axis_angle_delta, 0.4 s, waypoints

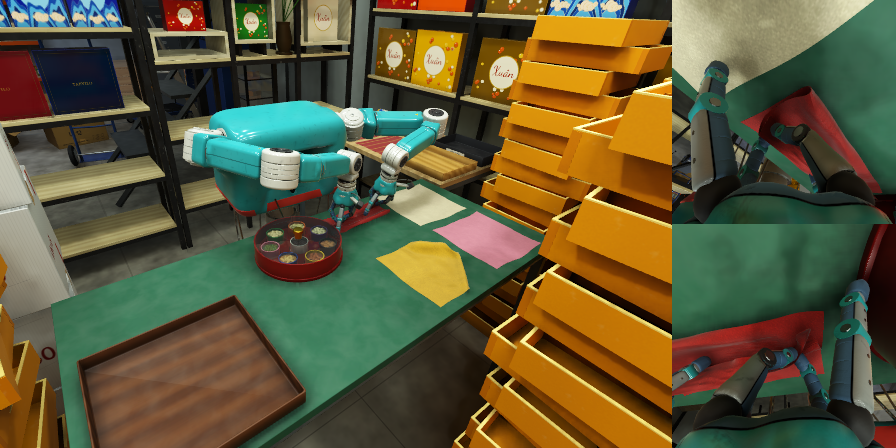R 283 93 22, 0 -1 -100, -81 -59 0, 0, tips 0 11 117, 82 0 120, 0 23 121, -79 0 121. L 258 273 20, -23 1 -97, 96 17 -23, 0, tips 0 -11 117, 76 0 122, 0 -24 121, -75 0 122. Base. Camera 1097 -560 648, -68 52 -52, 59 81 4

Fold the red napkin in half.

right position: 0.2 -0.1 0.4; rotation: -0.43 -0.31 0.85 0.1; thumb: 0.0 1.4 -1.3; index: 0.3 0.0 -0.2; middle: 0.0 -3.0 -1.8; ring: 0.0 0.0 0.0
left position: 0.2 0.0 0.5; rotation: -0.14 -0.98 -0.15 0.3; thumb: 0.0 -1.5 -1.4; index: 0.1 0.0 0.0; middle: 0.0 3.0 -1.8; ring: -0.1 0.0 0.0
base: 0.0 0.0 0.0
